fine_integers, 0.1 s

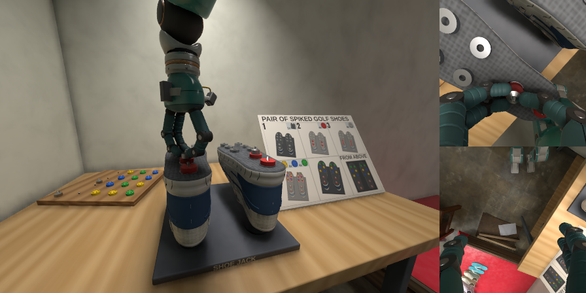R 412 -152 347, 0 0 -100, 1 100 0, 126, tips 0 -75 146, 12 74 147, -12 74 147. L 319 313 181, -1 0 -100, 5 -100 0, 10, tips 0 17 129, 12 -10 131, -12 -11 131. Base. Head 46 11. Camera 171 66 255, 68 70 -19, 72 -70 0
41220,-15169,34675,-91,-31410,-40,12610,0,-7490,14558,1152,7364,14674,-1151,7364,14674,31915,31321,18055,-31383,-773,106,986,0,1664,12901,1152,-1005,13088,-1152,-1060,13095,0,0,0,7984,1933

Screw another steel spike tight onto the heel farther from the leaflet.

41237,-15147,34661,-90,-31406,-35,12610,0,-7487,14559,1152,7360,14675,-1151,7360,14675,31959,31377,18056,-31383,-836,98,0,0,1568,12904,1151,-802,12987,-1151,-858,12995,12,15,-1,7975,1934
